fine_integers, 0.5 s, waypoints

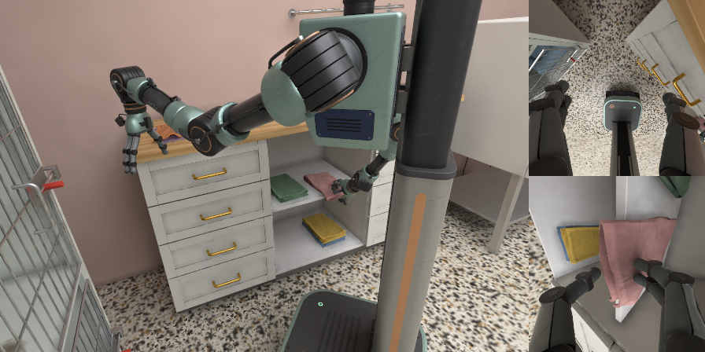R 183 -592 490, 51 -58 -63, 49 -41 77, 45, tips 0 -31 145, 12 31 146, -12 31 146. L 639 92 909, 0 0 -100, 0 -100 0, 126, tips 0 75 145, 12 -74 147, -12 -74 147. Camera -54 730 1249, 39 -81 -44, -91 -40 -7
18296,-59154,49038,20872,9124,3329,4517,0,-3150,14517,1152,3068,14634,-1151,3087,14625,63925,9191,90875,-31395,-11,32,12610,0,7515,14544,1152,-7409,14653,-1151,-7409,14653

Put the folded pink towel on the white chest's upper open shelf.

17407,-58345,53856,22641,9733,2616,4464,0,-3119,14512,1151,3039,14631,-1151,3071,14629,63901,9192,90888,-31408,-13,16,12610,0,7516,14543,1151,-7410,14652,-1152,-7410,14652
